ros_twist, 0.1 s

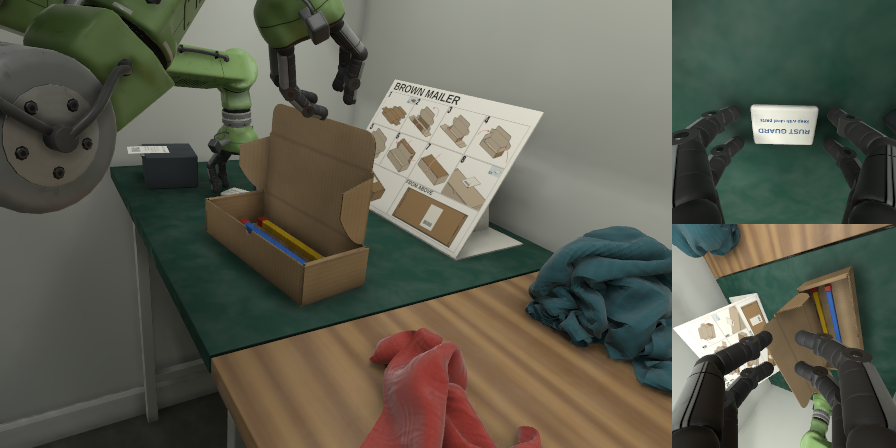R 461 -141 291, 57 0 -82, -71 50 -50, 22, tips 19 -19 147, 18 19 147, -18 19 146, -18 -20 146. L 655 256 16, 9 3 -100, -26 97 0, 88, tips 19 52 147, 18 -52 147, -18 -52 147, -18 52 146. Base. Camera -13 -538 371, 73 57 -38, 64 -76 9

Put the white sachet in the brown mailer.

right_twist: {linear: {x: -0.004, y: 0.000, z: 0.002}, angular: {x: 0.00, y: 0.00, z: 0.00}}
right_gripper: {position: 0.021}
right_thumb: {thumb_x: 0.000, thumb_y: 0.000, thumb_z: 0.000}
right_index: {index_x: 0.000, index_y: 0.000, index_z: 0.000}
right_middle: {middle_x: 0.000, middle_y: 0.000, middle_z: 0.000}
right_ring: {ring_x: 0.000, ring_y: 0.000, ring_z: 0.000}
left_twist: {linear: {x: 0.000, y: 0.000, z: 0.000}, angular: {x: 0.00, y: 0.00, z: 0.00}}
left_gripper: {position: 0.088}
left_thumb: {thumb_x: 0.000, thumb_y: 0.000, thumb_z: 0.000}
left_index: {index_x: 0.000, index_y: 0.000, index_z: 0.000}
left_middle: {middle_x: 0.000, middle_y: 0.000, middle_z: 0.000}
left_ring: {ring_x: 0.000, ring_y: 0.000, ring_z: 0.000}
cmd_vel: {linear: {x: 0.000, y: 0.000}, angular: {z: 0.00}}
